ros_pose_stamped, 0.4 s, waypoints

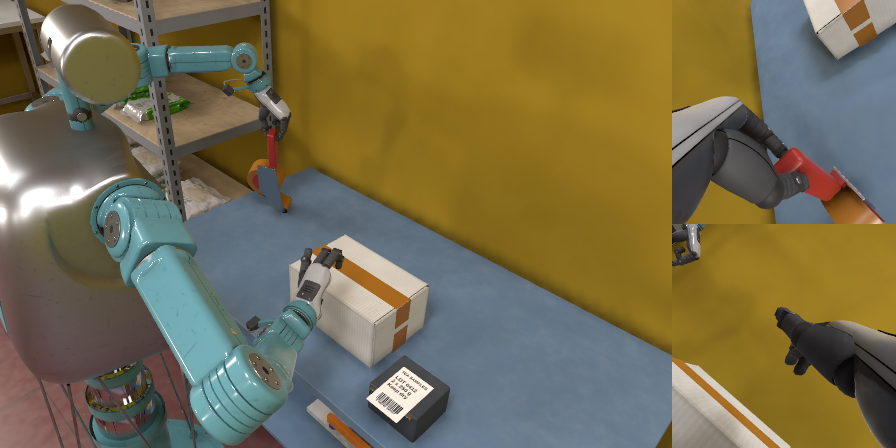R 406 -258 965, 74 34 -57, 53 23 82, 0, tips 64 95 80, 23 80 105, 5 84 111. L 597 255 1049, 4 25 -97, -52 83 20, 8, tips 18 -30 124, 16 -59 125, 7 -45 62. Base. Camera -137 -955 1707, 52 65 -56, 79 -61 2
right_pose: {position: {x: 0.4059, y: -0.2581, z: 0.9648}, orientation: {x: 0.482, y: 0.745, z: 0.389, w: 0.248}}
right_gripper: {position: 0.0000}
right_thumb: {thumb_x: 0.0645, thumb_y: 0.0954, thumb_z: 0.0796}
right_index: {index_x: 0.0233, index_y: 0.0804, index_z: 0.1049}
right_middle: {middle_x: 0.0049, middle_y: 0.0838, middle_z: 0.1109}
left_pose: {position: {x: 0.5966, y: 0.2550, z: 1.0494}, orientation: {x: -0.266, y: 0.955, z: 0.119, w: 0.053}}
left_gripper: {position: 0.0077}
left_thumb: {thumb_x: 0.0180, thumb_y: -0.0296, thumb_z: 0.1240}
left_index: {index_x: 0.0157, index_y: -0.0595, index_z: 0.1250}
left_middle: {middle_x: 0.0068, middle_y: -0.0451, middle_z: 0.0622}
base: {forward: 0.0000, left: 0.0000, turn_left: 0.000}

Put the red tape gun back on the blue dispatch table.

right_pose: {position: {x: 0.4051, y: -0.2586, z: 0.9651}, orientation: {x: 0.482, y: 0.745, z: 0.389, w: 0.248}}
right_thumb: {thumb_x: 0.0645, thumb_y: 0.0961, thumb_z: 0.0793}
right_index: {index_x: 0.0234, index_y: 0.0806, index_z: 0.1049}
right_middle: {middle_x: 0.0049, middle_y: 0.0840, middle_z: 0.1108}
left_pose: {position: {x: 0.5277, y: 0.2127, z: 1.0219}, orientation: {x: -0.298, y: 0.949, z: 0.103, w: 0.030}}
left_gripper: {position: 0.0000}
left_thumb: {thumb_x: 0.0189, thumb_y: -0.0687, thumb_z: 0.1040}
left_index: {index_x: 0.0237, index_y: -0.0223, index_z: 0.1030}
left_middle: {middle_x: 0.0067, middle_y: -0.0452, middle_z: 0.0622}
base: {forward: -0.0001, left: -0.0003, turn_left: 0.000}
